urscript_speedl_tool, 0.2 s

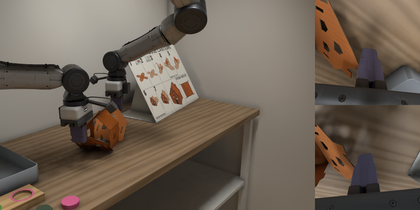R -150 368 1197, -1 100 -2, 25 2 97, 0. L -225 368 896, 1 100 1, -25 1 -97, 0. Base. Camera 455, 0 29 96, 100 0 0

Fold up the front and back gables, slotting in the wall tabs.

speedl(in_tool([-0.001, -0.120, -0.093, 0.13, 0.00, 0.00]), a=5) # right
rq_move(255) # right
speedl(in_tool([0.000, -0.118, -0.091, 0.13, -0.03, 0.00]), a=5) # left
rq_move(254) # left
set_base([0.000, 0.000, 0.00])
